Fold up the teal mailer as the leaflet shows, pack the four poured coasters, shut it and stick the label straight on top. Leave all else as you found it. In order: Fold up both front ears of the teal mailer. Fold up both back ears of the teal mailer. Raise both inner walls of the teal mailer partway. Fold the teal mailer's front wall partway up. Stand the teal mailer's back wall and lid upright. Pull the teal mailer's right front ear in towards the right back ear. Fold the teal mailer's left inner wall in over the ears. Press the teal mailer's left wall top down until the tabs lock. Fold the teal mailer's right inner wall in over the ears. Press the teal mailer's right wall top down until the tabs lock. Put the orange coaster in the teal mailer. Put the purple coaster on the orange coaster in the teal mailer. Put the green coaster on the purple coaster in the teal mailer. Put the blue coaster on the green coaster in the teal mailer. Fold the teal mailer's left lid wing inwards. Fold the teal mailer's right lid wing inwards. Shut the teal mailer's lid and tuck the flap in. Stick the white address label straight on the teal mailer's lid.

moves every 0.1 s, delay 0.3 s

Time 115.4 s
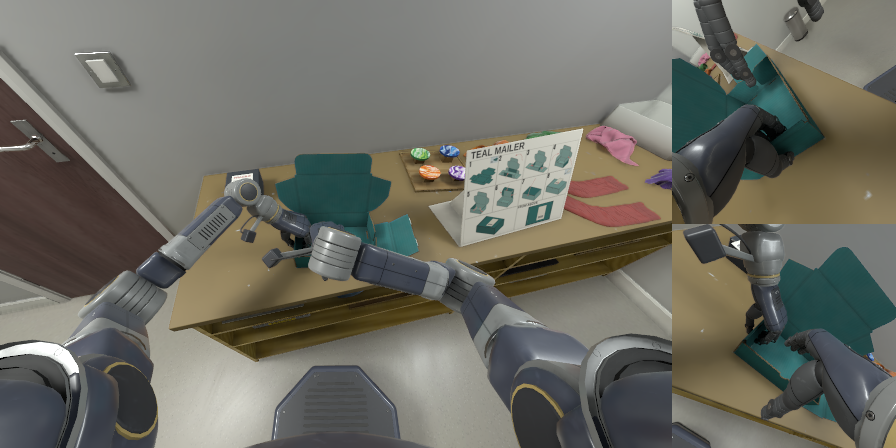C551 R488622324500600505487495599096t515488623i521606624m504606625r487607622l472604602e561609299 L470645347500600500400500500013t514467623i521439624m504439622r488440621l472437609e403602286 E499551

R473514498500500501500e480498499
R485517499e492503496
R495512499
hold
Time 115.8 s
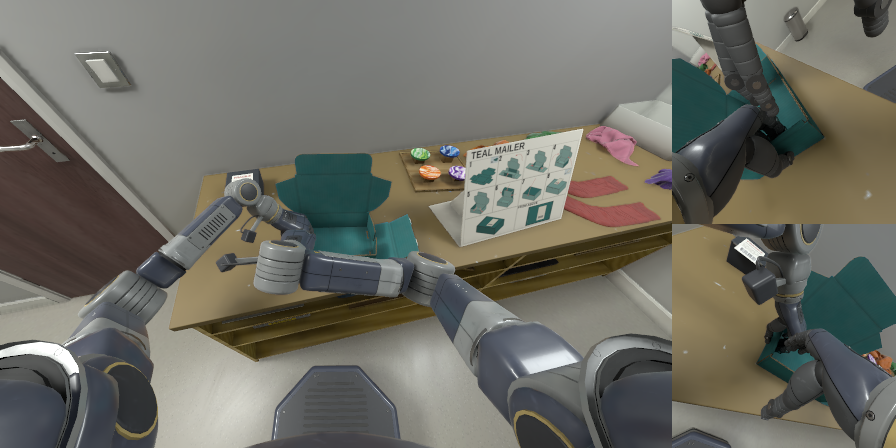C551 R470627322501600505497495600096t515488623i521606624m504606625r487607622l472604602e542607301 L470645347500600500400500500013t514467623i521439624m504439622r488440621l472437609e404602286 E499551

hold
hold
hold
hold
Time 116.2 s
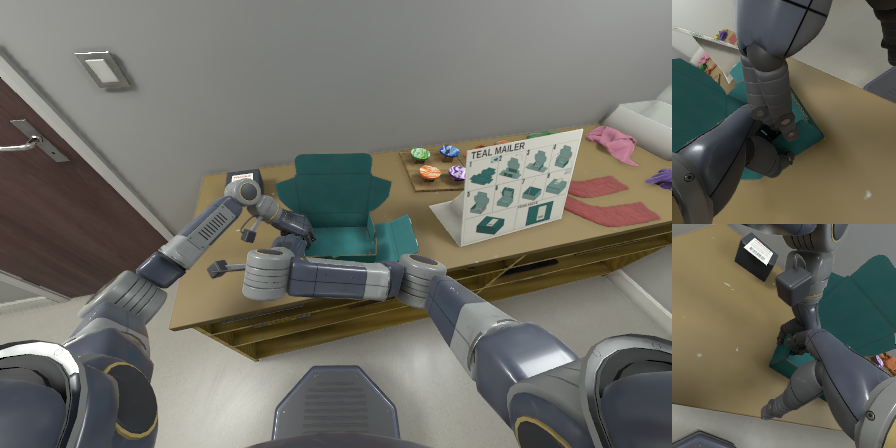C551 R467631321500600505497495600096t515488623i521606624m504606625r487607622l472604602e542608300 L470645347500600500400500500013t514467623i521439624m504439622r488440621l472437609e404602286 E499551

hold
R502499499
Lt502474490r500505498
hold
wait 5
